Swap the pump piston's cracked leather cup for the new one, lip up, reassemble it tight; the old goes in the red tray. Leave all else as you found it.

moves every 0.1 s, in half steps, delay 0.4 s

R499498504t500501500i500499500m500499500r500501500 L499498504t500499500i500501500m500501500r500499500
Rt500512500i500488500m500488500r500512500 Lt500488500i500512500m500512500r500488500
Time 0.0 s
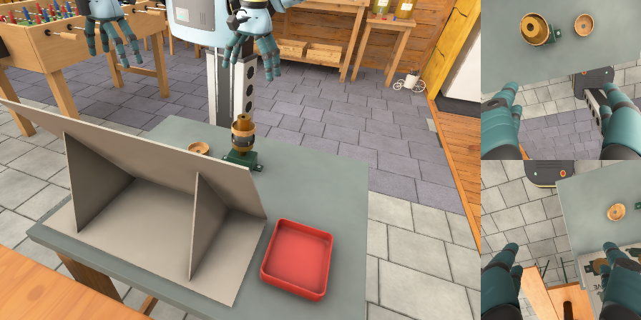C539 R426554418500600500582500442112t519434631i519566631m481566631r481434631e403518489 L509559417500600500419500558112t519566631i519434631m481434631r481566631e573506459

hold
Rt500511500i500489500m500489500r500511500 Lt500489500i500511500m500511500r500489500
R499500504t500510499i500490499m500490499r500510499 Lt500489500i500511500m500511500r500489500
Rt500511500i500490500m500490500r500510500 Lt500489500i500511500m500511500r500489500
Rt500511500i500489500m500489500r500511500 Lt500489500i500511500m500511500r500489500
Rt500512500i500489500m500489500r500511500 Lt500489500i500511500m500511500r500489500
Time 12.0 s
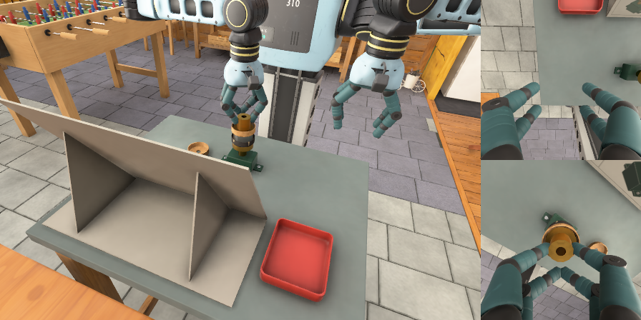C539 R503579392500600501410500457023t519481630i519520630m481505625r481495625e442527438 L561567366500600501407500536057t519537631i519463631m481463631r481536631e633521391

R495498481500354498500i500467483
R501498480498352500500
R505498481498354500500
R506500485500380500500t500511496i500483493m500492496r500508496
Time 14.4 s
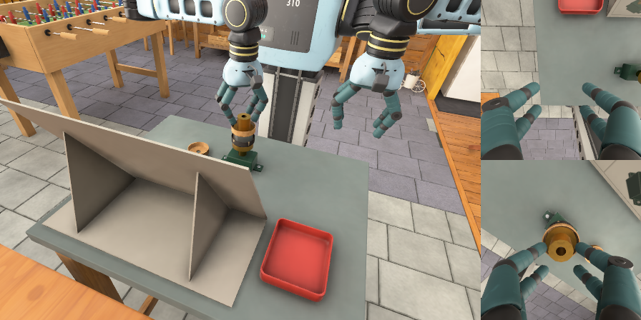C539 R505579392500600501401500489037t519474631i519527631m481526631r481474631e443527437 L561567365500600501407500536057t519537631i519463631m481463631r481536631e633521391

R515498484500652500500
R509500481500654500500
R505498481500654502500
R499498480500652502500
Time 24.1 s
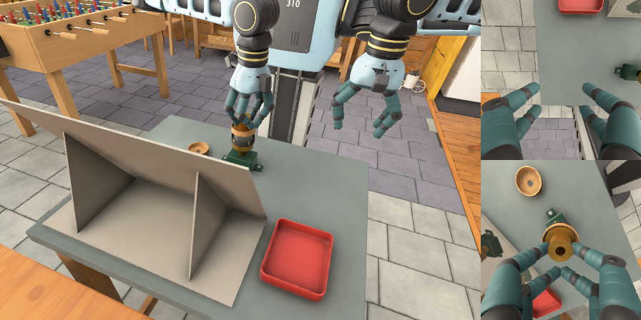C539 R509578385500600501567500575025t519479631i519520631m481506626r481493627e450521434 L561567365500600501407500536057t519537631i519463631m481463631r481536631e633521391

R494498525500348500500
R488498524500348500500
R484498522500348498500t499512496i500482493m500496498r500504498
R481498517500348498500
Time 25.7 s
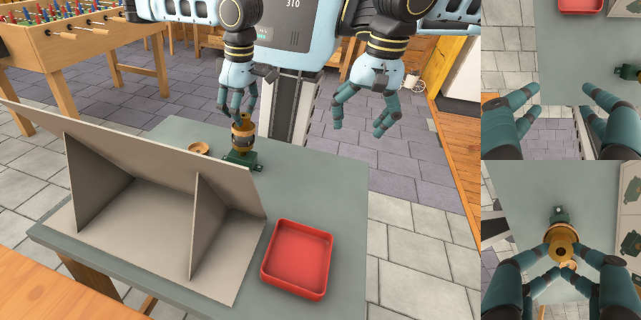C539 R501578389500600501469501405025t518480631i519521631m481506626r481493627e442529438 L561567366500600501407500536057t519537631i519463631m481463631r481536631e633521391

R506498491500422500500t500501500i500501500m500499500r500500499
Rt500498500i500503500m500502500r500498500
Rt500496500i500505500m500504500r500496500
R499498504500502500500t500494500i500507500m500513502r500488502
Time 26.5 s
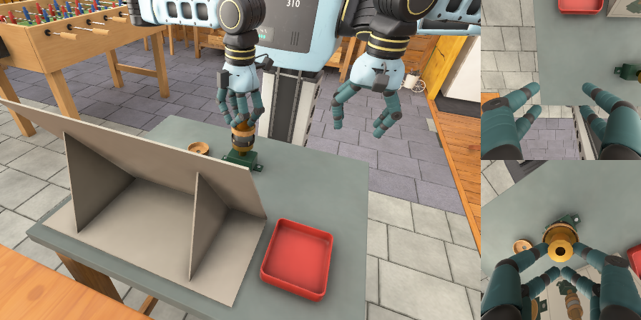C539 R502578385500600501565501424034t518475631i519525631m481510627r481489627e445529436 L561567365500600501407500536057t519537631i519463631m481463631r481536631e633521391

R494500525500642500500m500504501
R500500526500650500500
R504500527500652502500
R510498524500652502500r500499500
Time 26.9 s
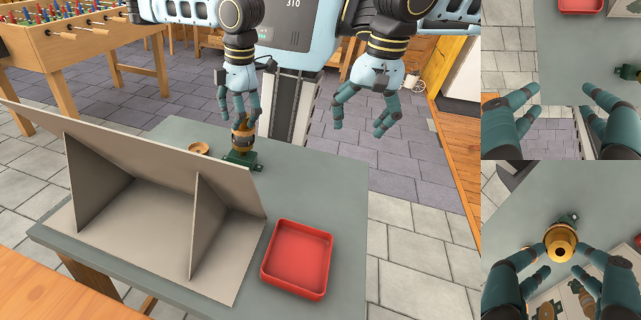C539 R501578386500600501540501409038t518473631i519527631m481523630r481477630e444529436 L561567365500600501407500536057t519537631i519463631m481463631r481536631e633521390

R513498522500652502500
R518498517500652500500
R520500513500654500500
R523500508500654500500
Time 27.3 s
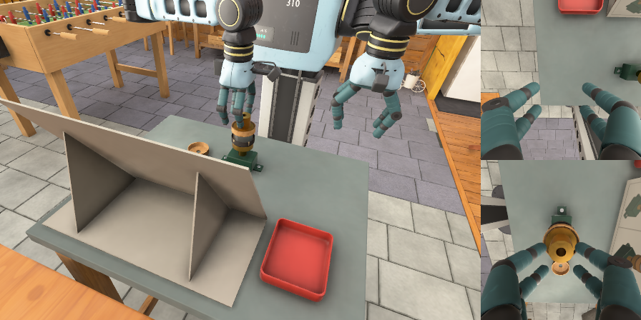C539 R501578390500600501446501416038t518473631i519527631m481526631r481474631e442528438 L561567365500600501407500536057t519537631i519463631m481463631r481536631e633521391

R524498504500652500500e516486490
R523498498500652502500e520484489
R521498493500652502500e522484487
R518500489500652502500
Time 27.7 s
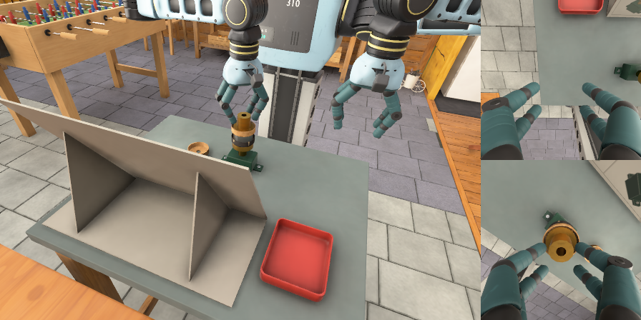C539 R505578392500600501401500489038t518473631i519527631m481526631r481473631e443527437 L561567365500600501407500536057t519537631i519463631m481463631r481536631e633521390

R515498484500652500500
R509500481500652500500
R505500479500654500500
R499498480500654502500
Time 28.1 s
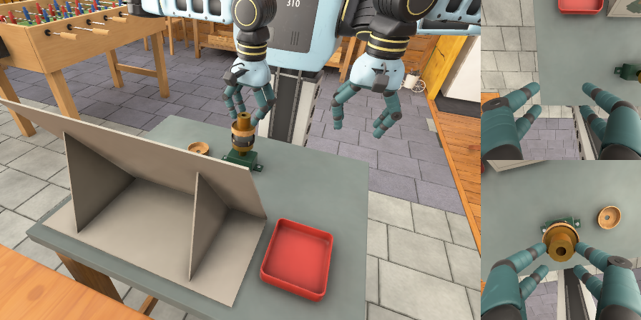C539 R508578391500600501422499562038t518473631i519527631m481526631r481473631e445525436 L561567365500600501407500536057t519537631i519463631m481463631r481536631e633521390

R493498481500652502500
R489498482498652502500
R484500483498652502500
R482500487500652502500
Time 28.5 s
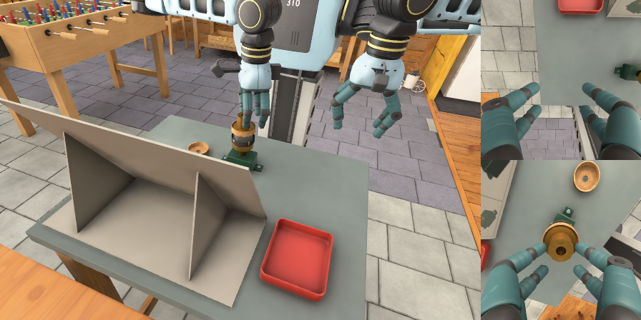C539 R510578387500600501511499599038t518473631i519527631m481526631r481473631e449523434 L561567365500600501407500536057t519537631i519463631m481463631r481536631e633521390

R477498492500652500500
R474498498500652500500t500510500i500490500m500491500r500505500
R475498504500652500500
R479498505500626502500t500505500i500496500m500496500
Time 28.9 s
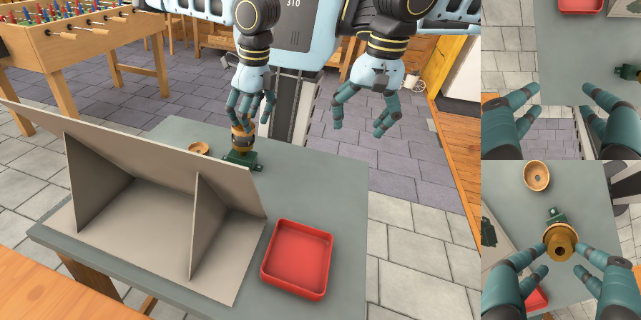C539 R508578384500600501584500554038t518473631i519527631m481526631r481473631e450521434 L561567365500600501407500536057t519537631i519463631m481463631r481536631e633521390

R487498504500578502500t500499500m500496500r500505500
Rr500505500
R499500504500510500500t500501499m500500501r500502500
Rt500511497i500487496m500489496r500511496
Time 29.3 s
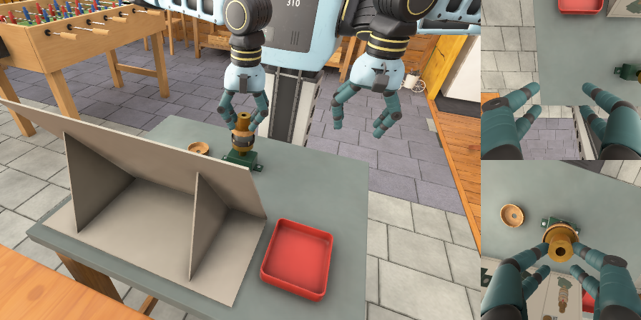C539 R504578383500600501598500479026t518479632i519521631m481520631r481477631e448519435 L561567365500600501407500536057t519537631i519463631m481463631r481536631e633521390

Rt500519493i500475490m500478490r500521490
Rt500522491i500470486m500473486r500526487
R502498502500492500500t500520492m500481490r500518491
R504498501500478500500i500472488m500489494r500511495
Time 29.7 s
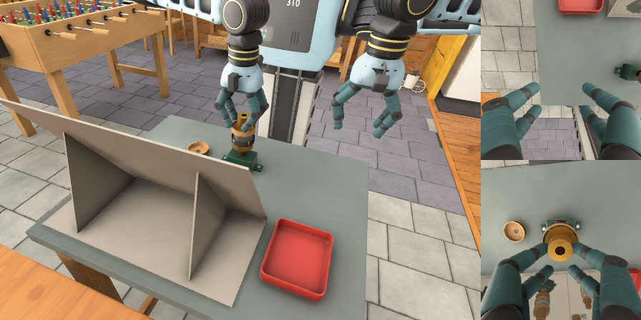C539 R503578383500600501590501457029t518477631i519522631m481518631r481481631e448518436 L561567365500600501407500536057t519537631i519463631m481463631r481536631e633521391

R510498500500438500500t501517494i500474490m500491496r500509496
R518498501500396498500i500476490m500492496r500508496
R522498503500364498500t500516495i500477491m500493497r500507497
R525498508500352498500t500515495i500478491m500494497r500506497
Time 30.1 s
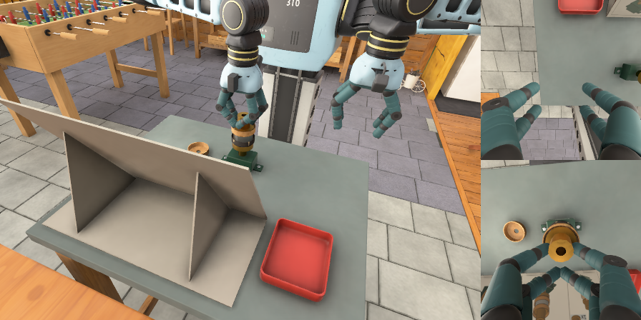C539 R503578383500600501592501461024t518480630i519521631m481505626r481494626e448519436 L561567365500600501407500536057t519537631i519463631m481463631r481536631e633521391

R524498514498348498500i500479492r500505498
R521498518498348498500t500514496i500480493m500495498
R517498523500346500500i500481493m500496498r500504498
R512498526500346500500t499513496r500504499
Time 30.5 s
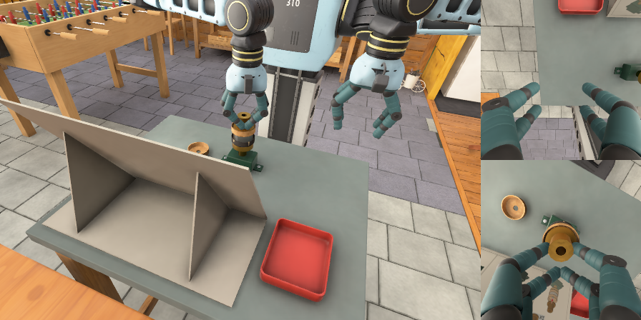C539 R506578383500600501596500528024t519480631i519520631m481505626r481493626e449520434 L561567365500600501407500536057t519537631i519463631m481463631r481536631e633521391

R506498527500348500500i500482494m500497499r500503499
R502498529500348498500t500512496i500483494r500502499
R496498528500348498500t500512496m500498499r500502499
R492498527500348498500i500484494m500498499
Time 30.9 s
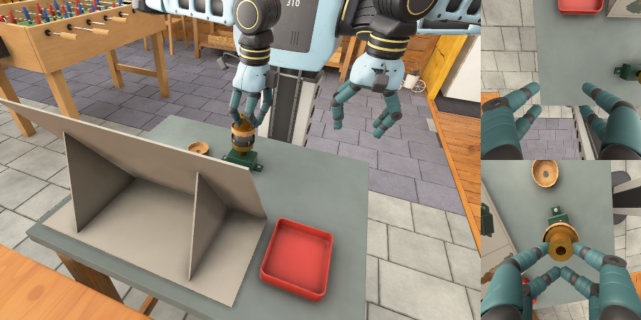C539 R509578386500600501538500592025t519480631i519521631m481506626r481493626e450522434 L561567365500600501407500536057t519537631i519463631m481463631r481536631e633521391

R486498524500348498500t500511497i501484495r500501500
R483498520500348500500m500499500
R477498515500348500500i501484495
R476498510500348500500i501484495
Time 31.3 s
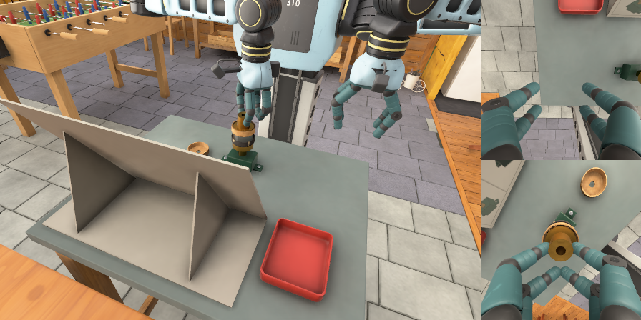C539 R509578390500600501452500588025t519480631i519521631m481506627r481493627e447524435 L561567365500600501407500536057t519537631i519463631m481463631r481536631e633521391

R475498504500348498500t499510497i501485495m500499500r500501500
R476498500500348498500t499509497i501485495m500500499r500499500
R477498494500348498500i501486495m500501500
R480498489500348500500t500508498i501487496r500499500
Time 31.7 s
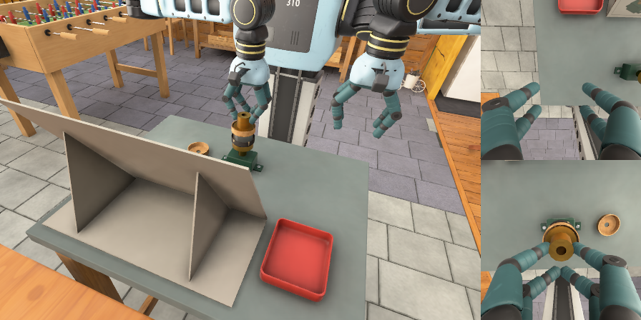C539 R506578392500600501402500518025t519480631i519521631m481506627r481492627e444526437 L561567366500600501407500536057t519537631i519463631m481463631r481536631e633521391

R482498485500348500500i501486495
R487500482498348500500t500509497i501485495r500501500
R493500481498348498500i501486495
R497498479500348498500i501486496
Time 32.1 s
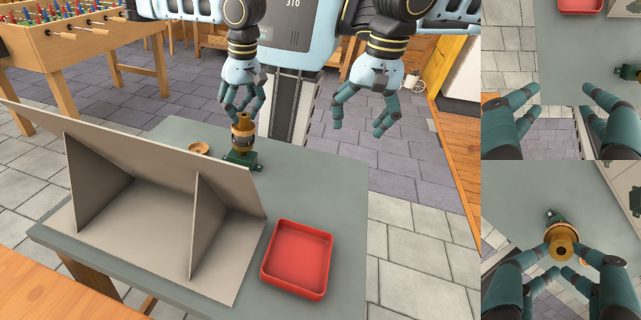C539 R502578392500600501417501444025t518480631i519521631m481507627r481491627e442527438 L561567365500600501407500536057t519537631i519463631m481463631r481536631e633521391

R503498478500348500500i501486496m500499500
R507498481500356500500t500507498i501489497
R508498487498396500500t500503499i500496499m500499500
Rt500499500i500501500m500501500r500499500
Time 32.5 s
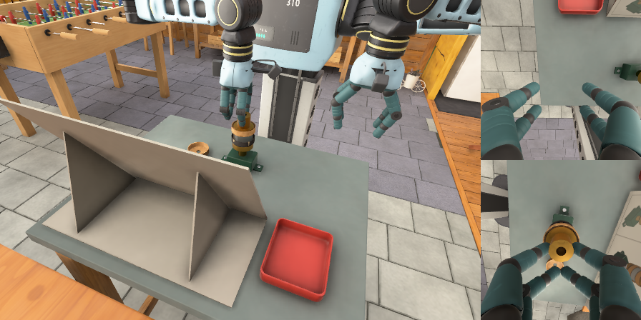C539 R500578388500600501502501400025t519480631i519521631m481507627r481492628e443529437 L561567366500600500407500536057t519537631i519463631m481463631r481536631e633521391

Rt500497500i500504500m500504500r500496500
R500500502500498500500t500496500i500506500m500506500r500494500
R497500504500506500500t500493500i500508500m500514502r500487502
R497500506500518500500t500495500i500503500m500515503r500487503
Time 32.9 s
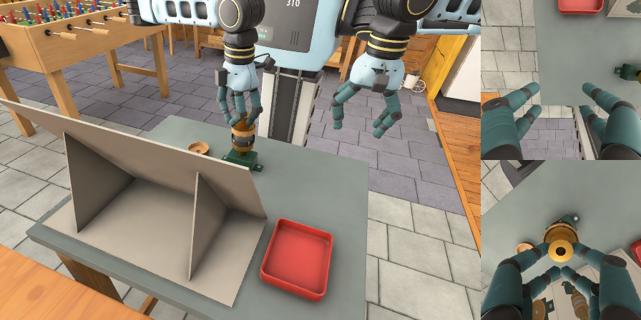C539 R501578385500600501561501421026t519479631i519521631m481507627r481492628e445529436 L561567365500600501407500536057t519537631i519463631m481463631r481536631e633521391

R494500511500558500500t500498500m500513503r500488503
R493498519500602500500t500501500m500508502e489492508
R492498525500634500500r500495501e486490510
R496498526500648500500
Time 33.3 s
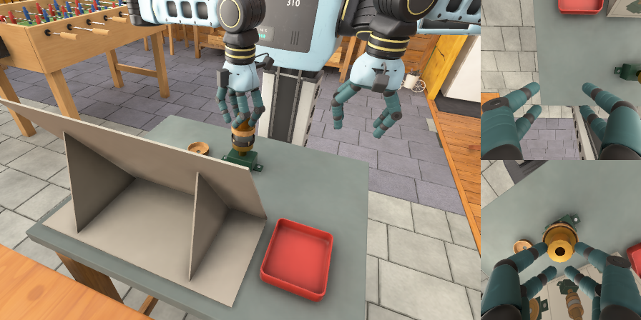C539 R502578385500600501562501421040t519472631i519528631m481518629r481482629e445529436 L561567365500600501407500536057t519537631i519463631m481463631r481536631e633521391

R502498527500652500500m500502500
R508500526500652500500
R513500522500652502500
R517500521500652502500
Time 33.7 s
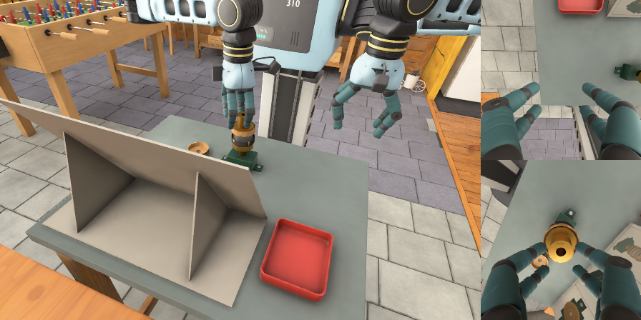C539 R501578387500600501511501401038t519473631i519527631m481525631r481474631e443528437 L561567366500600501407500536057t519537631i519463631m481463631r481536631e633521391

R520498515500654500500
R520498511500654500500
R521498505500652500500
R522498500500652500500
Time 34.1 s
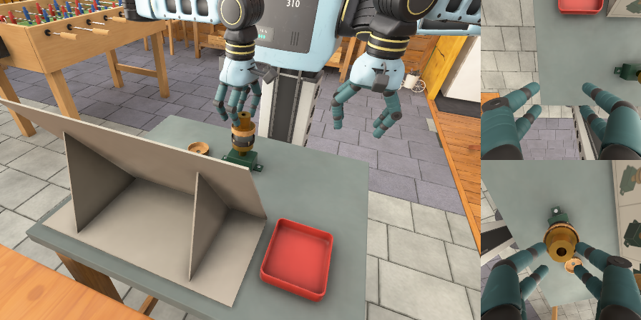C539 R502578391500600500429500429038t519473631i519527631m481527631r481473631e442527438 L561567365500600501407500536057t519537631i519463631m481463631r481536631e633521390

R523500494500652500500
R520500489500652500500e522484487
R516500486500652502500
R511498483500652502500
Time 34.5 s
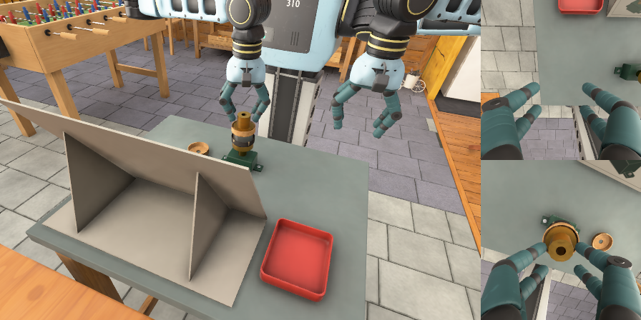C539 R506578392500600501402500522038t519473631i519527631m481527631r481473631e444526437 L561567365500600501407500536057t519537631i519463631m481463631r481536631e633521390

R507498481500654502500
R501498480500652500500
R497498479498652500500
R493498481498652502500
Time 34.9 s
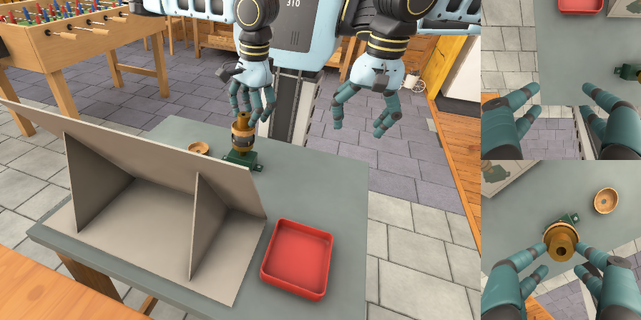C539 R509578390500600501446499584038t519473631i519527631m481527631r481473631e447524435 L561567365500600501407500536057t519537631i519463631m481463631r481536631e633521390

R486500484500652502500
R482500485500652502500
R479500491500652500500
R477498494500652500500t500505500i500495500m500495500r500505500
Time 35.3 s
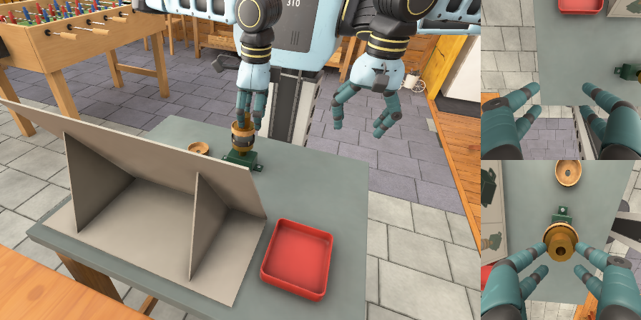C539 R509578386500600501543499590038t519473631i519527631m481527631r481473631e450522434 L561567365500600501407500536057t519537631i519463631m481463631r481536631e633521390

R476498500500652500500m500490500
R475498504500644502500t500505500i500495500r500505500
R483498505500604502500t500505500i500495500m500496500r500505500
Rt500501500i500495500m500497500r500505500
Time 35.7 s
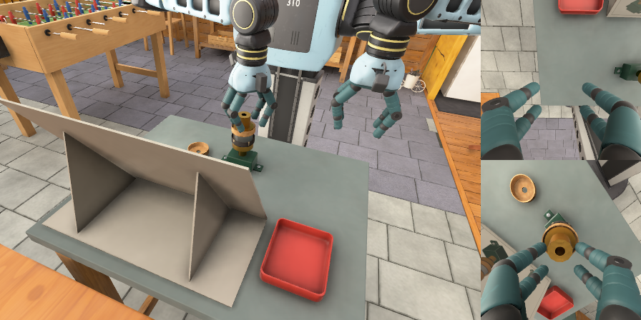C539 R506578383500600501597500523036t519474631i519527631m481526631r481474631e449520434 L561567365500600501407500536057t519537631i519463631m481463631r481536631e633521390

R497500504500520500500t500505499i500493498m500495499r500505499
Rt500513495i500481493m500483494r500516494
Rt500521492i500471487m500474488r500525488
Rt500519492i500473488m500479489r500521490
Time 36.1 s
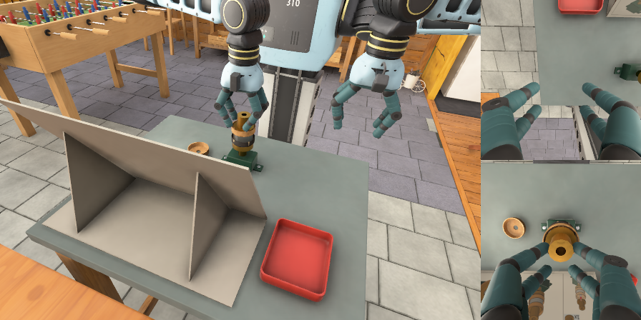C539 R503578383500600501591501459029t519478632i519523632m481519631r481480631e448518436 L561567365500600501407500536057t519537631i519463631m481463631r481536631e633521391

R500498502500496500500t500516494i500476490m500490495r500509495
R502498502500488500500t500514495i500478491m500494497r500506497
R506498501500458500500i500479492m500495498r500505498
R514498500498416500500t500513496i500480492m500496498r500504498
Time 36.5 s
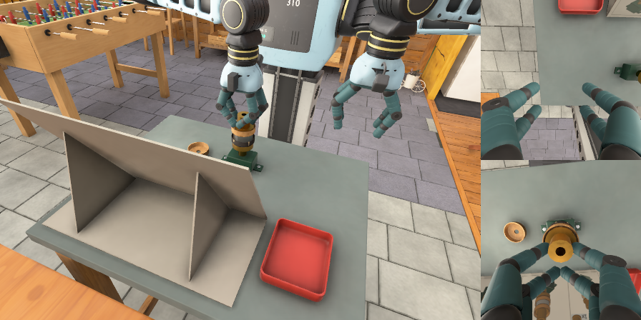C539 R503578384500600501590501457026t519479631i519521631m481505626r481493626e448518436 L561567366500600501407500536057t519537631i519463631m481463631r481536631e633521391

R520498501500378498500
R522498503500358498500i500481493m500496498
R523498508500352498500t500512496r500504498
R522498514498350500500i500482493m500497498
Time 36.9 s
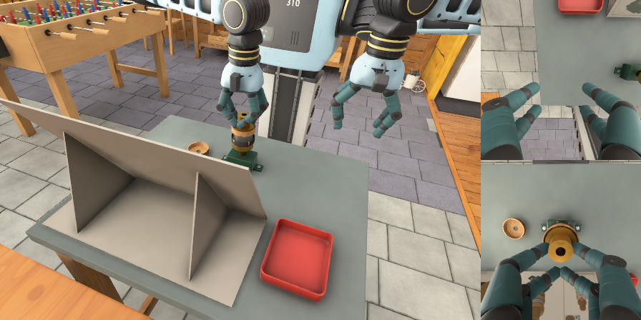C539 R504578383500600501595500469026t519479631i519521631m481505626r481493627e448518436 L561567365500600501407500536057t519537631i519463631m481463631r481536631e633521391

R517498519498350500500
R515498523500350500500
R510498524500350498500
R506498527500350498500t500513496i500480493m500495498
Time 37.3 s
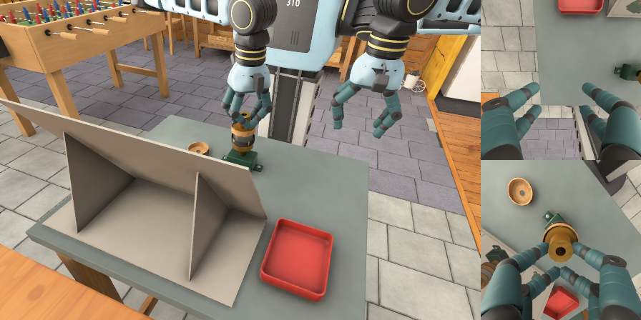C539 R507578384500600501588499548026t519479631i519521631m481505627r481492627e450521434 L561567365500600501407500536057t519537631i519463631m481463631r481536631e633521391

R500498526500350498500
R494498525500348500500
R490498525500348500500
R484498522500350498500
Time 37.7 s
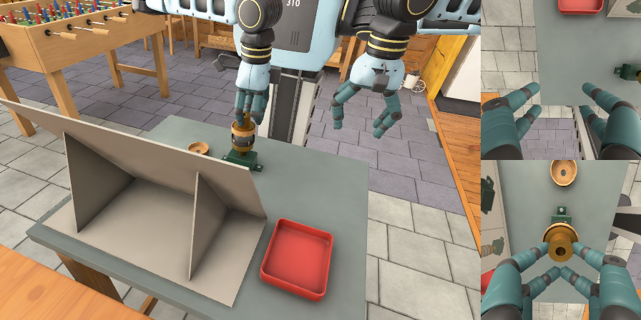C539 R510578387500600501519499598026t519479631i519521631m481505626r481493627e450522434 L561567365500600501407500536057t519537631i519463631m481463631r481536631e633521391

R481498517500350498500
R478498513500350498500
R476498508500350500500
R475498504500350500500
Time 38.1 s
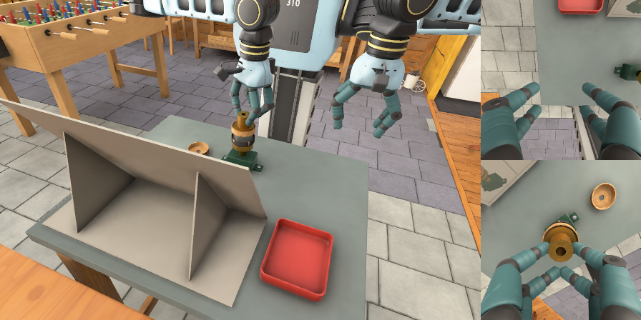C539 R509578391500600500436499577026t519479631i519521631m481505626r481492627e447524435 L561567366500600501407500536057t519537631i519463631m481463631r481536631e633521391

R480498501500376500500t500506498i500490497m500498499r500502499
R488498500500422500500t501500500i500501500m500501500r500501500
Rt500498500i500502500m500502500r500498500
R497498504500492500500t500496500i500504500m500504500r500496500
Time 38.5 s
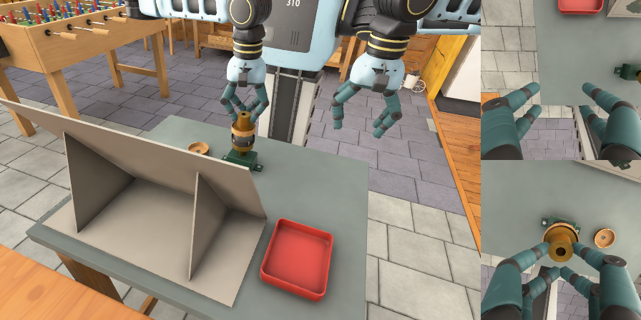C539 R505577392500600501401500489026t519479631i519521631m481505626r481492627e443527437 L561567366500600501407500536057t519537631i519463631m481463631r481536631e633521391

R499498504500502500500t499493500i500506500m500513502r500488502
R499500504500508500500m500516503r500486503
R505500505500536500500t499499500i500502499m500515503r500487503
R511500506500578500500t500501500i500499500m500510503r500491503
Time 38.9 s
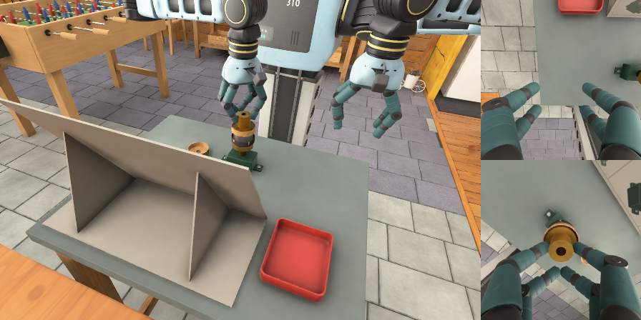C539 R503577392500600501410500457030t520477631i519524631m481507627r481491627e442527438 L561567365500600501407500536057t519537631i519463631m481463631r481536631e633521391

R519498505498616500500m500506502r500494502e511488494
R522498501498638500500i500499500m500504501e515482492
R523498498500644502500e520484489
R519500493500646500500
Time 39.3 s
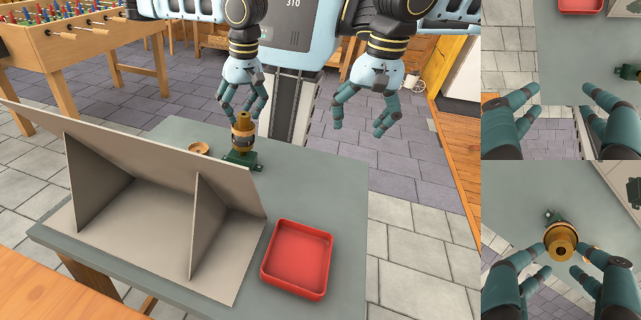C539 R504577392500600501403500474039t519473631i519528631m481523630r481477630e443527437 L561567365500600501407500536057t519537631i519463631m481463631r481536631e633521391

R516498488500646500500
R515500484500646500500
R511498482500646502500t500510500i500495500m500495500r500505500
R505500481500646502500
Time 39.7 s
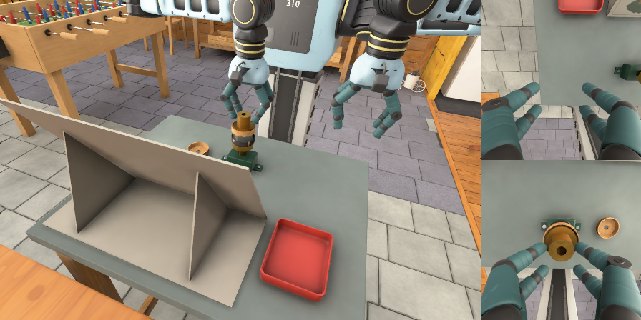C539 R507577392500600501410500543037t519473631i519527631m481526631r481474631e445525436 L561567366500600501407500536057t519537631i519463631m481463631r481536631e633521391

R503498484500622502500t500505500i500495500r500505500
R499498492498576500500t500499500i500495500m500495500r500505500
Ri500499500m500496500r500505500
Rm500496500
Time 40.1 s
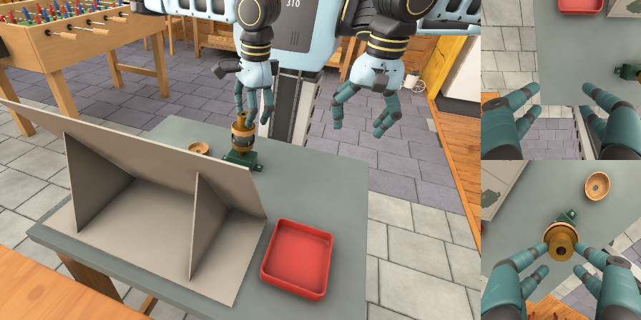C539 R510577389500600501474499597031t519477631i519525631m481525631r481476631e448523435 L561567365500600501407500536057t519537631i519463631m481463631r481536631e633521390

Rt500510497i500489496m500490497r500511496
Rt500518494i500477491m500480492r500520491
R500500502500498500500t500520492i500472487m500476488r500524487
R499500504500492500500t500517493i500474489m500484492r500515492
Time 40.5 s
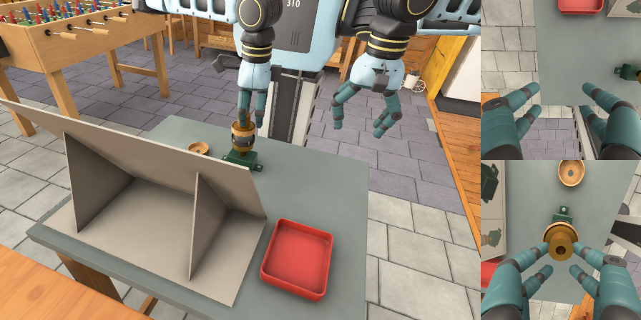C539 R510577387500600500518500598028t519478631i519522631m481519631r481482631e449522434 L561567366500600501407500536057t519537631i519463631m481463631r481536631e633521390

R499498506500478500500t500516494i500476490m500492496r500508496
R500498512500444500500t500514495i500478492m500494497r500506498
R497498520500408500500t500513496i500479493m500495498r500505499
R494498523500380500500i500480493m500496498r500504498
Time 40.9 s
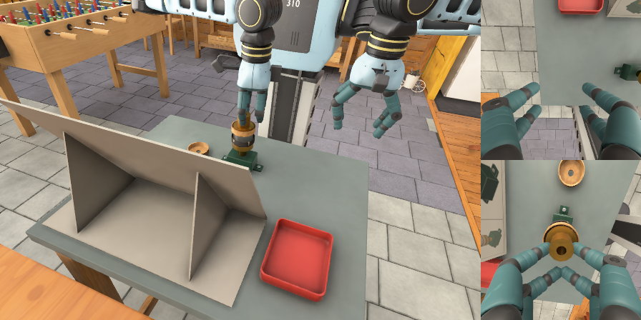C539 R510577387500600500517500599023t519481631i519521631m481506626r481495626e449522434 L561567365500600501407500536057t519537631i519463631m481463631r481536631e633521390

R490498523500370500500t500512497i500481494m500497499r500503499
R486498522500368500500t500512496i500483494m500498499r500502499
R483498520500366498500t500511497i500484495m500499500r500501500
R479498515500366498500t500510497i500485495m500499500r500500501
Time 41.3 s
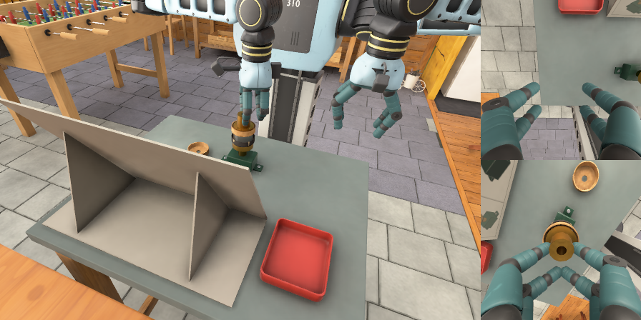C539 R510577389500600501472499596024t519481631i519521631m481507627r481494627e448523434 L561567365500600501407500536057t519537631i519463631m481463631r481536631e633521391

R478498513500366498500t500509497i500486495m500501500r500499500
R476498508500366500500i500487496m500501500r500499500
R477500504500370500500t500508497i500488496m500502500r500498500
R480500501500384500500
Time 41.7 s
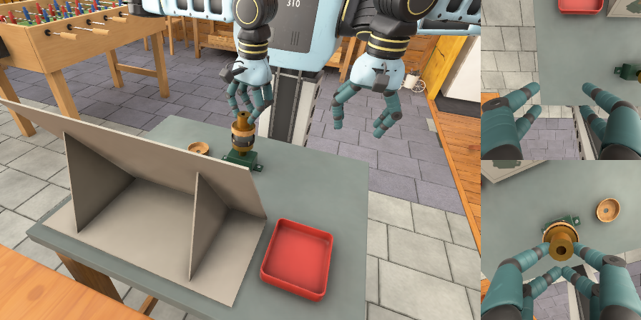C539 R508577392500600501418500557024t519480631i519521631m481508627r481494627e446524436 L561567365500600501407500536057t519537631i519463631m481463631r481536631e633521390

R482498499500404500500t500509497
R488494498500438500500t500511497i500485495m500498499r500502499
R494490501500468500500t500512496i500483494m500495498r500505498
R498490502i500482494
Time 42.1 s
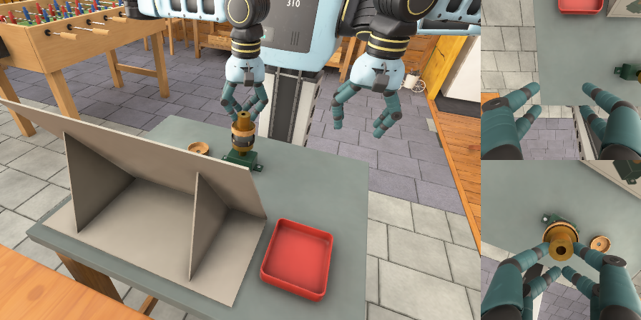C539 R504577392500600501403500475025t519480631i519521631m481509627r481492627e442527438 L561567365500600501407500536057t519537631i519463631m481463631r481536631e633521390

hold
Ri500483494r500502499
Rt500511497i500484495m500498500
Rm500499500r500501500
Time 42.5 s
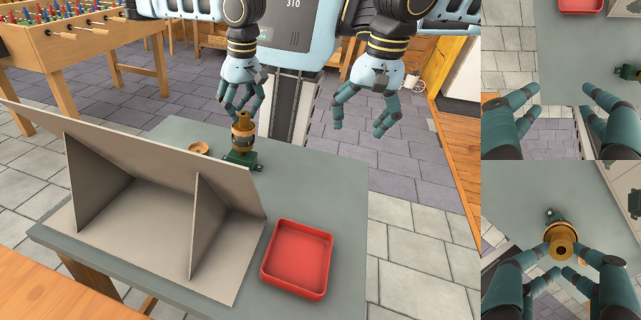C539 R502577392500600501414500450024t519480631i519521631m481508627r481494627e442527438 L561567365500600501407500536057t519537631i519463631m481463631r481536631e633521390

Ri500485495
R499486504t500510497r500501500 L489500508
R497468504t500509497i500486495m500501500r500499500 L467502517
R484456501498502500500t500508498i500487496 L441504527498500500500
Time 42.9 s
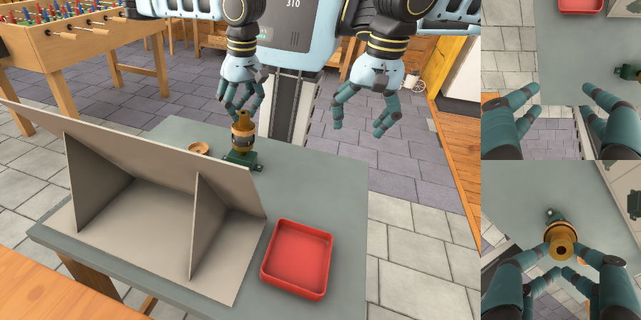C539 R502576392500600501414500449024t519481631i519521631m481508627r481494627e442527438 L561567365500600501407500536057t519537631i519463631m481463631r481536631e633521391

R459456502498506500500m500502501r500498501 L415508537
R431470501500512500500i500488496 L396510544
R403486501500518500500 L385512548e404460454
R387510500500520500500 L383512550e395462459
